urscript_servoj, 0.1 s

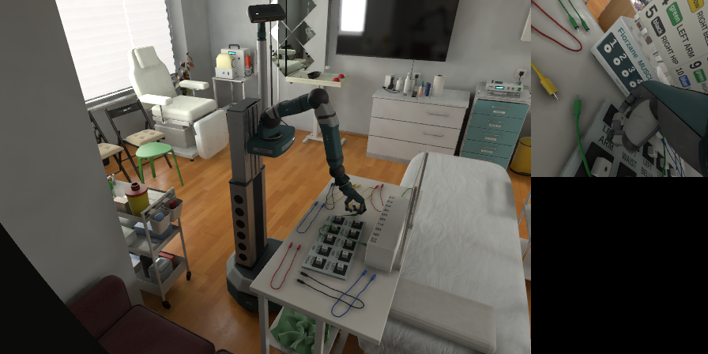R joints 19 55 109 -22 -18, 579 -173 904, -2 -19 -98, 100 -8 -1, 9, tips 17 30 106, 17 65 108, 6 44 74. Torso joints 798. Base. Camera 770 -1611 1915, -37 79 -49, 91 41 -3
servoj([0.3291, 0.9677, 1.8987, -0.3850, -0.3145])
rq_move(231)
set_thumb([0.017, 0.030, 0.106])
set_index([0.017, 0.065, 0.108])
set_middle([0.006, 0.044, 0.074])
set_torso([0.798])
set_base([0.000, 0.000, 0.0000])

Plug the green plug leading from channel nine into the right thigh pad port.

servoj([0.3130, 0.9679, 1.9697, -0.4604, 0.0112])
set_thumb([0.017, 0.031, 0.106])
set_index([0.017, 0.064, 0.108])
